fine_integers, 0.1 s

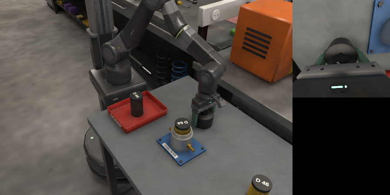R 611 166 847, 0 0 -100, 9 -100 0, 83. Base. Camera 1216 -396 1592, -71 35 -62, 46 89 -2
61111,16599,84697,-31342,-1386,19,8302,0,0,0

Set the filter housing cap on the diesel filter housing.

61154,16529,87464,-31351,-1392,20,7298,-6,0,-1
